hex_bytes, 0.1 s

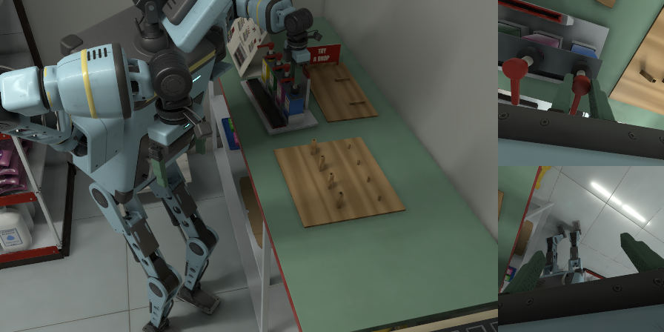R -140 662 747, 0 100 0, -56 0 -83, 110. L 156 901 1461, 1 100 1, 34 0 -94, 24. Base. Camera 1091, 0 67 75, 100 0 0

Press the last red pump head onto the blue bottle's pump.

800800800800800800000800800800800800800FD5800800800
